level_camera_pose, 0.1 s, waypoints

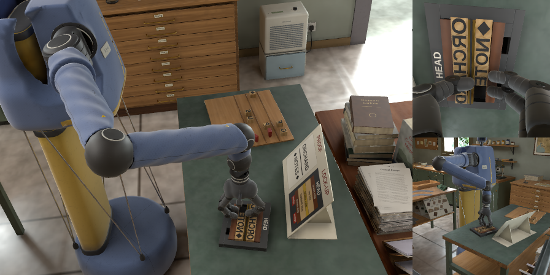R 32 1259 1069, 0 100 0, -98 0 17, 22, tips 0 -24 158, 15 21 161, -15 21 161. Camera 1289, -5 64 77, 100 7 0
R508815517500600500402500517022t500500500i500500500m500500500

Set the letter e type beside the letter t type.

R508814517500600500402500518028t500496501i500502500m500502500
